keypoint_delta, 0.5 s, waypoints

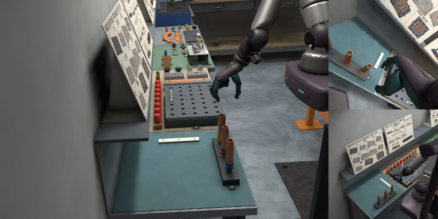R 206 549 1186, 5 100 2, -100 5 -1, 55, tips 15 11 124, 24 82 125, 6 82 125, -10 39 64, -21 39 57. Base. Camera 753, -3 45 89, 100 6 0

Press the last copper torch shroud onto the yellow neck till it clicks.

R502498507505500498495500498t500500500i500501500m500501500r500500500l500500502 B500500500
